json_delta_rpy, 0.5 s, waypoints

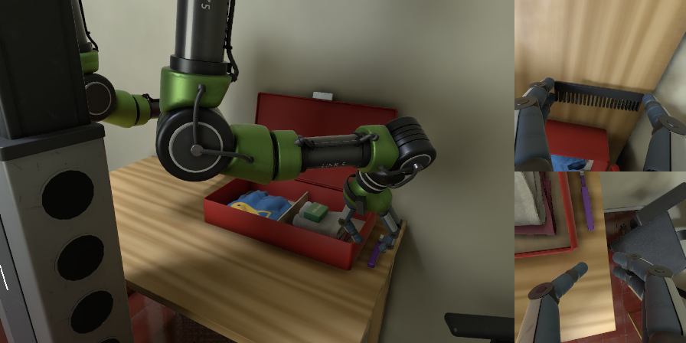R 351 -354 117, 25 -11 -96, 10 -99 14, 36, tips 0 -27 146, 12 26 147, -12 26 147. L 497 259 68, -1 2 -100, 96 27 0, 126, tips 0 71 145, 12 -71 147, -12 -73 146. Base. Camera -294 -544 527, 74 56 -39, 61 -79 2

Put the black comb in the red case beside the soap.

{"right": {"position": {"x": 0.0, "y": 0.1, "z": 0.0}, "thumb": {"thumb_x": 0.0, "thumb_y": -0.2, "thumb_z": 0.0}, "index": {"index_x": 0.0, "index_y": 0.5, "index_z": 0.0}, "middle": {"middle_x": 0.0, "middle_y": 0.6, "middle_z": 0.1}}, "left": {"position": {"x": -35.6, "y": -58.2, "z": 36.8}, "rotation": {"roll": -0.8, "pitch": -0.2, "yaw": 0.4}, "grip": 0.89, "thumb": {"thumb_x": 0.0, "thumb_y": -8.1, "thumb_z": 2.5}, "index": {"index_x": 0.0, "index_y": 5.7, "index_z": 1.8}, "middle": {"middle_x": 0.0, "middle_y": 7.1, "middle_z": 2.2}}, "base": {"forward": 0.2, "left": 0.0, "turn_left": 0.0}}
